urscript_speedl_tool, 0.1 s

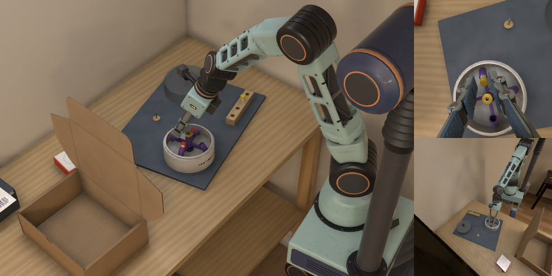R -85 1309 1347, -38 91 18, 44 1 90, 24. Base. Camera 1418, -1 71 71, 100 1 0

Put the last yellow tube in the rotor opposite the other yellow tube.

speedl(in_tool([-0.005, 0.108, -0.076, 0.00, 0.00, 0.00]), a=5)
rq_move(210)
set_base([0.000, 0.000, 0.00])
